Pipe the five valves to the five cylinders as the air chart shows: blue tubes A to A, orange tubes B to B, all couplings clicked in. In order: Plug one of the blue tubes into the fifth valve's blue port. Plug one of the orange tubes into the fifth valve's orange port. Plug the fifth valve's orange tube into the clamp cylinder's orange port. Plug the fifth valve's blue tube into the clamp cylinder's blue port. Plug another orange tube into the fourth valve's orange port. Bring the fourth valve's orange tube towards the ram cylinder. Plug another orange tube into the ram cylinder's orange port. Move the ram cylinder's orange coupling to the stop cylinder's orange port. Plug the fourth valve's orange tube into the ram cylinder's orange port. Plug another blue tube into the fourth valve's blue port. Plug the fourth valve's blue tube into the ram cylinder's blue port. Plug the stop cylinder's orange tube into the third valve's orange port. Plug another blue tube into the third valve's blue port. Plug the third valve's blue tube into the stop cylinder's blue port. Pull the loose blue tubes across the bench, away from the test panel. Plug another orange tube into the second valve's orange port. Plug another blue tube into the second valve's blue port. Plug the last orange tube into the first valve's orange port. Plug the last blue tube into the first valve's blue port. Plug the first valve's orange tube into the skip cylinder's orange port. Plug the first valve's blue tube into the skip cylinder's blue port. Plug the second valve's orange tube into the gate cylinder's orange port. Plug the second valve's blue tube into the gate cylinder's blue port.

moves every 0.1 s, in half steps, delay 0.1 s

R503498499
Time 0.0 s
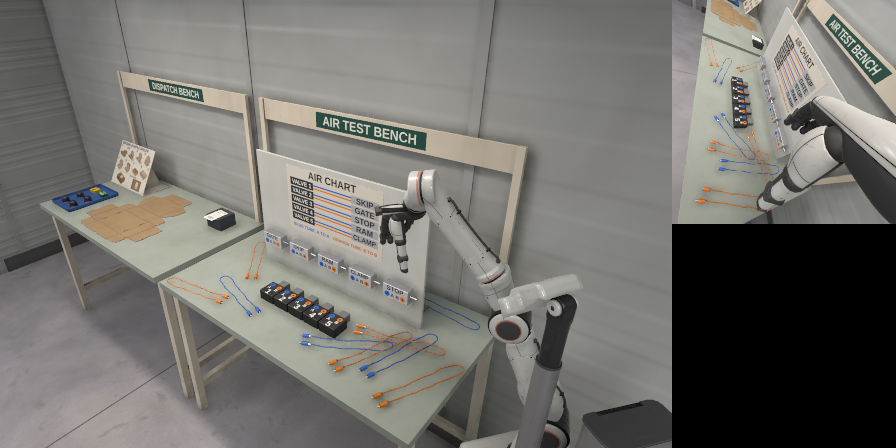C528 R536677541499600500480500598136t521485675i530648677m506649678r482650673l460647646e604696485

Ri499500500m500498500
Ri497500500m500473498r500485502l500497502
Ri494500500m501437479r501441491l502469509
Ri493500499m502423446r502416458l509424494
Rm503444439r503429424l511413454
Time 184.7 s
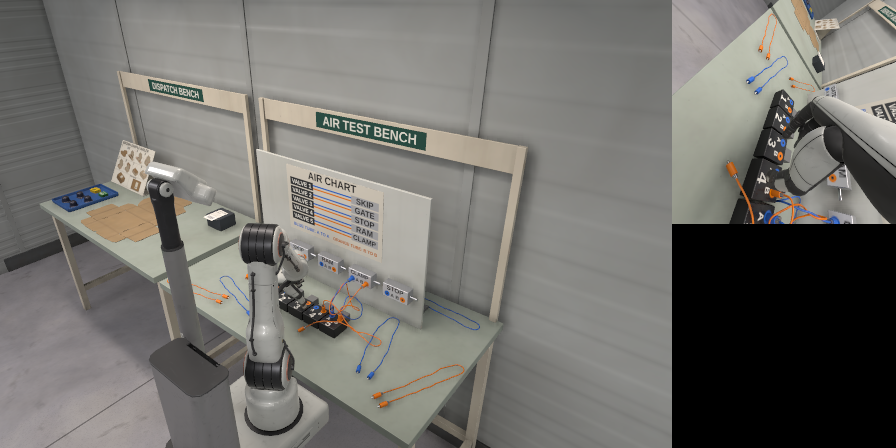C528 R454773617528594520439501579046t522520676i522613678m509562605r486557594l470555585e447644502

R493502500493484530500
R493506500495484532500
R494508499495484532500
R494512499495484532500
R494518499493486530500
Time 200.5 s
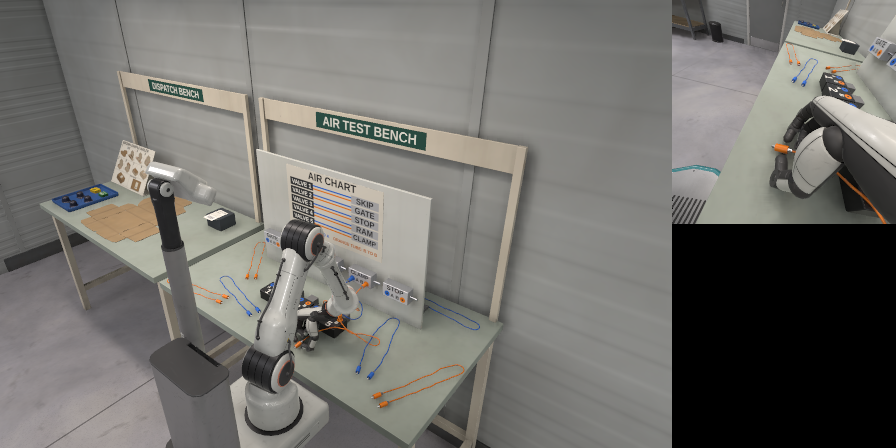C528 R457801583471593477437500578014t524541654i525592656m509562604r486557592l470556582e470657528

Rm500500501r500500501
R501504497
R502510499501500502500
R502512499
R503508498
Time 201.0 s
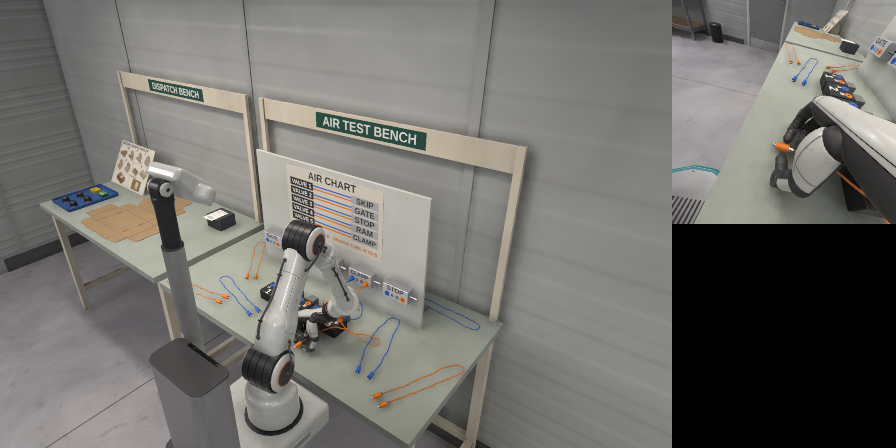C528 R457802583471593477437499578013t524542655i525591656m509562605r486557594l469556584e471658529

R501504497
hold
hold
Rt500502500i500498500
Rt499504500i500496500
hold
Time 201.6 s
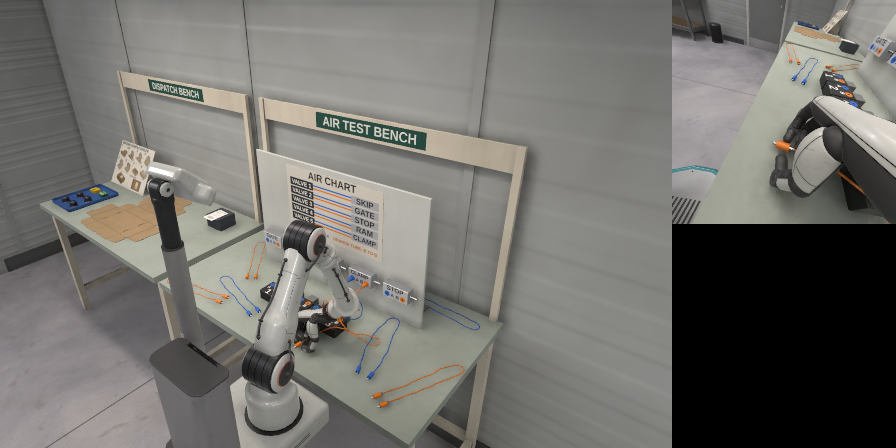C528 R457803583470593477437499578012t525543654i525590656m509562605r486557594l469556584e471659529

Ri500496501
Rt500502501i501496501
Rt500502501i501496501
Rt500503500i501495500
Rt500503500i500495500
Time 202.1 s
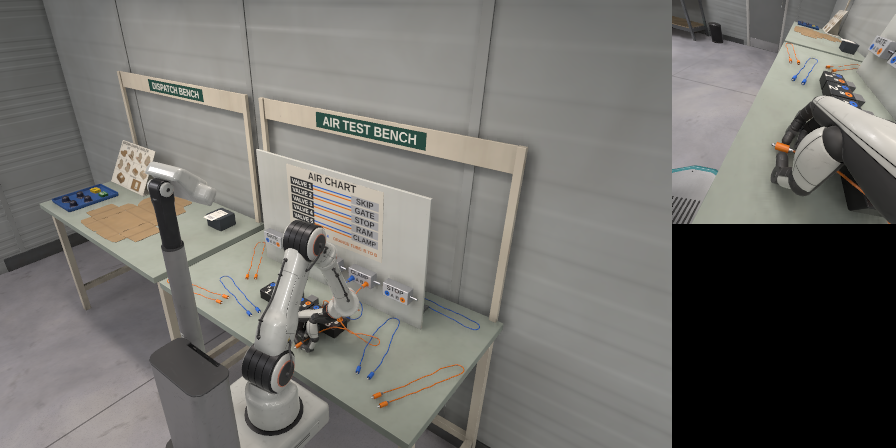C528 R457803583471593477437499578005t525547654i526584657m509562605r486557594l469556584e471659529

Rt499503500i500495500
Rt499499500i499500500
Rt500504499i501496498m500500498r500500498l501500499
Rt501509497i502491496m500499495r500500496l501501496
Rt501511496i502489495r500500496
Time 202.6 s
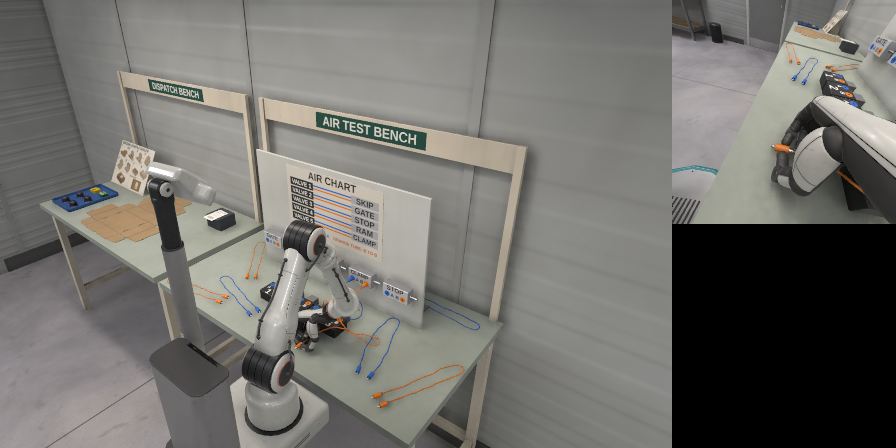C528 R457803583471593477437499578001t525548654i526581656m509562604r486557593l470556584e471659529

R501502497t501511496m500500495r500500496l501501496
Ri502490495m500500495r500500496l501501497
Ri502490495r500501496l501501497
Rm500500496r500501496l500501497
Rm500500496r500501496l500501497
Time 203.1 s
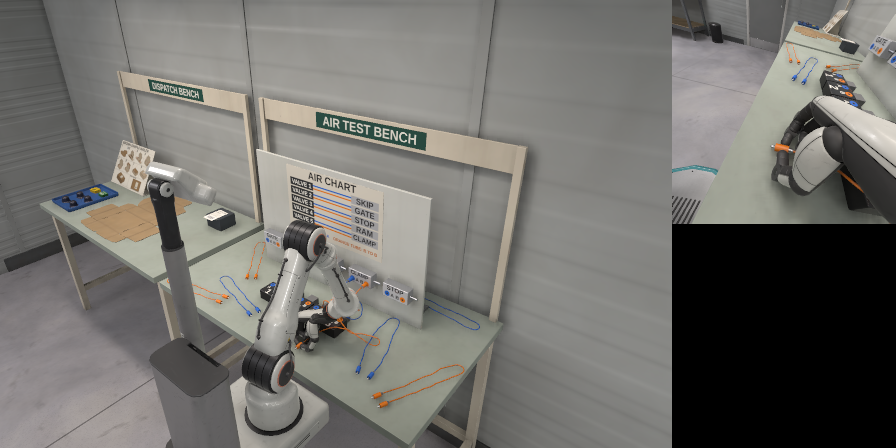C528 R457803583471593477437499578000t525549654i527579656m509561596r486558586l470557578e471659529

hold
Rm500501496r500501496l500501497
hold
hold
R501496497t501516493i502485491m500502499r499502499l500500499
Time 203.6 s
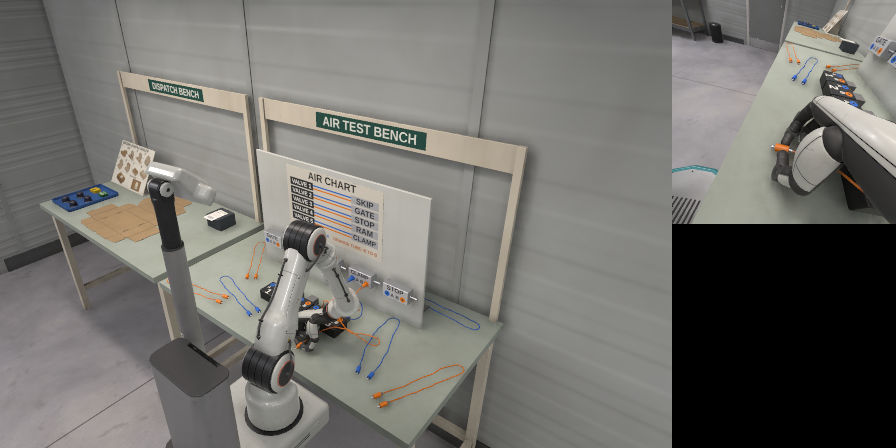C528 R457803583471593477437499578000t525549654i527579656m509562591r486559581l469559573e471659529

R501490497t502520491i503481489
R499480498t502519491i504482490m500501499r499502499
R499472498t502514494i503486493m500501498r500502498l500501499
R499462498t502510496i502490495l500501498
R501458497498500501500t502509497i502491496
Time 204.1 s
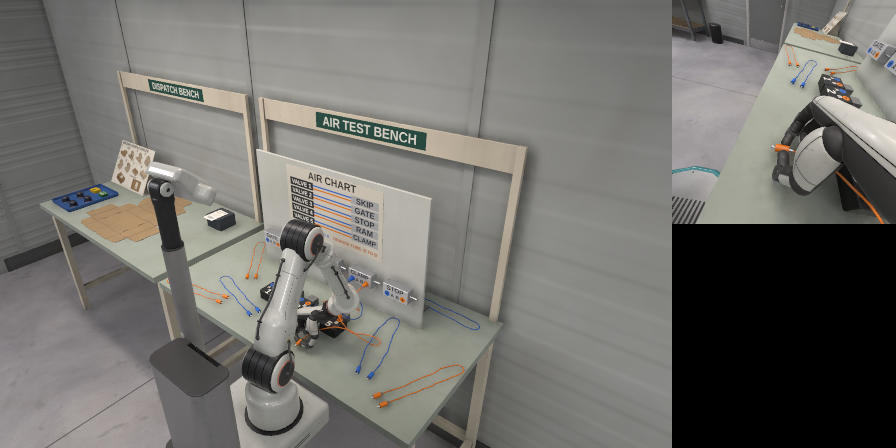C528 R457799583471593477437499578000t524550654i526579656m509564589r485561579l468560572e470657527

R501460497l501500500
R502470499t502512495i502488494m500500501
R500482500t502514493i502486492
R500490500t501510496i501490495
hold
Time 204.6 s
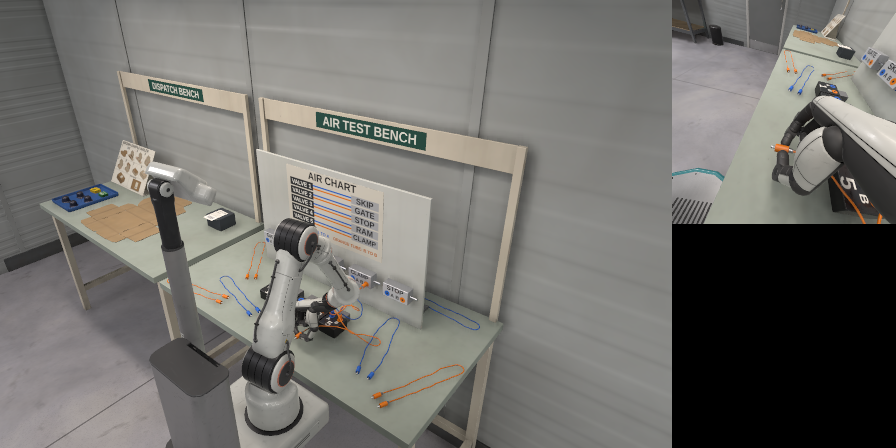C528 R457791583470593477437499578001t524550654i526579657m509565589r486562579l469560571e466653521

hold
R502480499500504500500
R501458502500510500500
R503444505498516501500
R504438509497524502500t502512495i502488494
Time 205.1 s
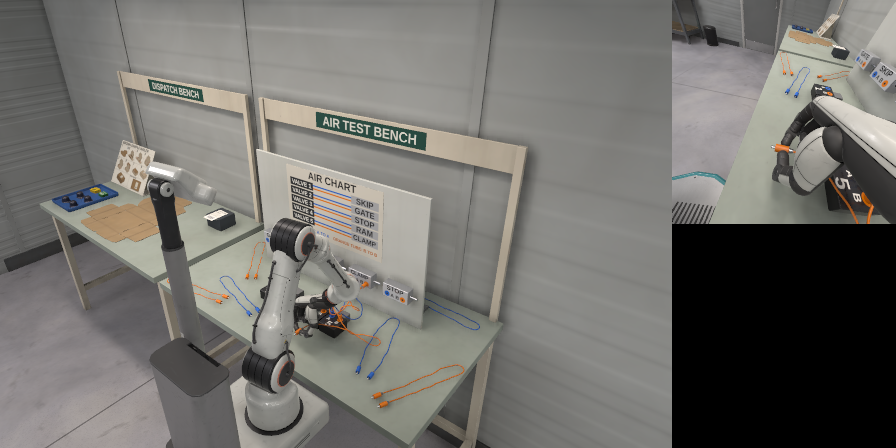C528 R457785584469593478441499581001t524550654i526579657m509565589r486562579l469560571e464651518

R507438515498530504500t503514493i503486492
R507440515499534503500t503516492i503485491
R507444515497536502500t503518491i504483490
R505448516497534502500t503520490i504481489
R506454517497534502500t503521490
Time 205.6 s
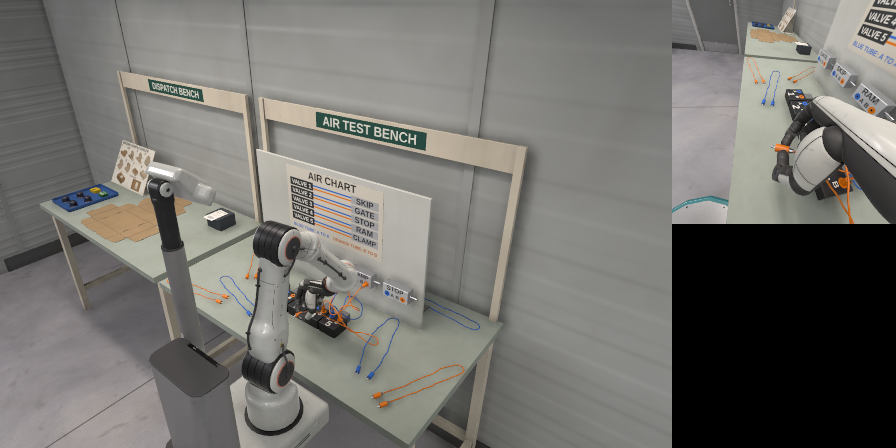C528 R459769588461591486469501595001t524550654i526579656m509565589r486562579l469560571e456646504

R506458517497534502500
R506462517498534501500
R506464517498536501500
R506466517498536501500
R506468517498536501500
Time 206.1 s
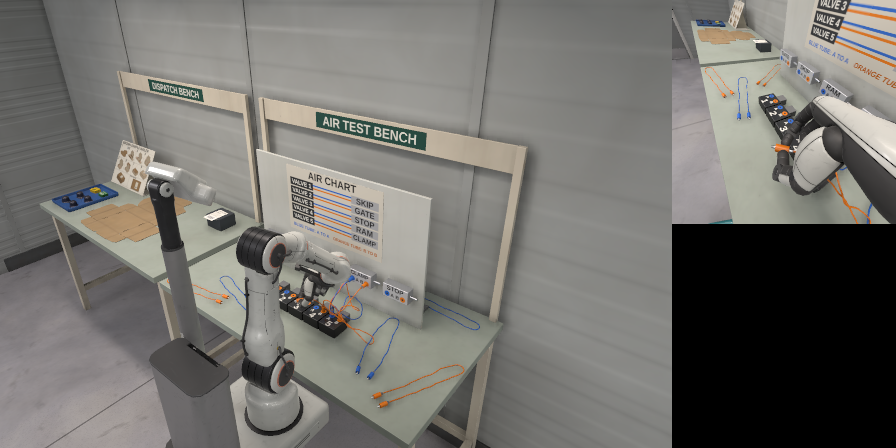C528 R460758594456590498501503600000t524550654i526579656m509565589r486562579l469560571e448644492

R505472518498536501500
R505476518498534501500
R506480520497534502500
R506482520497534502500
R506484517498534501500
